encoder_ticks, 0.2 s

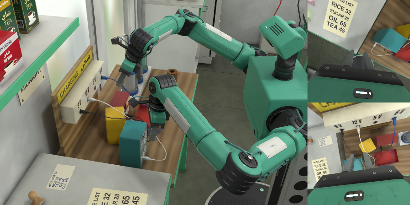R joints 118 14 -94 76 -89 90 -106, 697 -28 356, 43 -7 -90, -22 -97 -3, 29. L joints 114 46 -91 104 -79 98 -117, 573 229 293, 17 2 -99, 9 -100 0, 30. Torso joints 538. Base. Camera 586 1211 1148, -2 -81 -59, -100 2 1
3387,2210,976,2908,1034,3077,838,29,3348,2575,1015,3231,1154,3161,722,30,538,0,0,2048

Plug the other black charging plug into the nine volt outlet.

done
